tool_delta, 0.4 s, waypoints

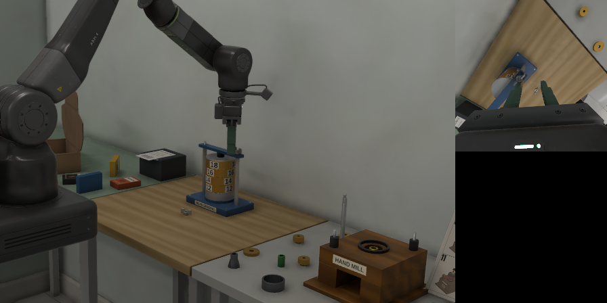R 22 475 1859, 0 100 0, -2 0 -100, 40. Base. Camera 658, 1 25 97, 100 -3 0

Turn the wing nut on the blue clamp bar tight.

R526493500500500509501 B500500500
